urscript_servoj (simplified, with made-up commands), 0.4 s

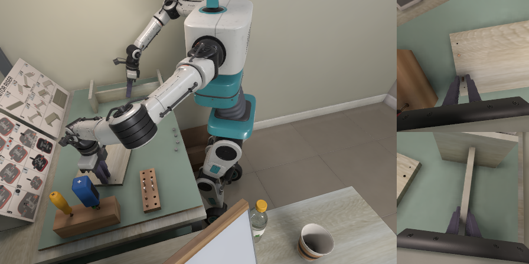R joints 92 20 -127 76 -90 37 30, 596 -104 799, 30 17 -94, 50 -87 0, 16. L joints 88 76 -114 96 87 -64 35, 401 463 809, 0 0 -100, 25 -97 0, 20. Torso joints 386. Base. Camera -105 863 1534, 20 -69 -69, -97 -25 -4
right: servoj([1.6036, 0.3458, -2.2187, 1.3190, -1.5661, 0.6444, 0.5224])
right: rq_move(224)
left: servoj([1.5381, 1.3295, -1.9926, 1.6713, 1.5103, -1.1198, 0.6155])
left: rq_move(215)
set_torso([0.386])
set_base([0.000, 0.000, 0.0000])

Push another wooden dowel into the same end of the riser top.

right: servoj([1.5989, 0.3462, -2.2137, 1.3122, -1.5545, 0.6468, 0.5091])
right: rq_move(255)
left: servoj([1.5747, 1.3732, -1.9590, 1.6904, 1.5210, -1.1884, 0.5849])
set_base([0.000, 0.000, 0.0002])
